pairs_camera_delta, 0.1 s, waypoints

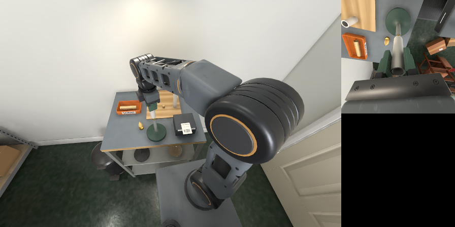R -87 -36 544, 0 62 78, 48 68 -55, 25. Base. Camera 652, 0 -62 -78

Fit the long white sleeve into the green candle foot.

position x=+2 y=+12 z=+16 rotation rx=+0.0 ry=+0.0 rz=+0.1 grip=-7 | base forward=+0 left=+0 turn_left=+0.0
